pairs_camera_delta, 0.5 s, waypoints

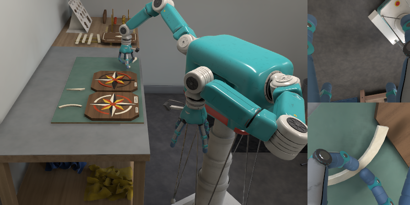R -174 -244 1892, -4 90 44, -98 4 -18, 6, tips 0 -9 112, 86 0 116, 0 11 112, -89 0 115. L 123 117 1002, -5 86 50, -54 -44 71, 126, tips 0 73 123, 73 0 123, 0 -73 123, -73 0 123. Base. Camera 793, 5 -86 -50

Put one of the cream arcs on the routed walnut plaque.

R: position x=+3 y=+20 z=-35 rotation rx=+1.7 ry=-18.5 rz=-10.4 grip=-6 thumb thumb_x=+0 thumb_y=+3 thumb_z=-2 index index_x=-1 index_y=+0 index_z=+1 middle middle_x=+0 middle_y=-4 middle_z=-3 ring ring_x=-2 ring_y=+0 ring_z=-1 | L: position x=+1 y=+0 z=+0 | base forward=+0 left=+0 turn_left=+0.0
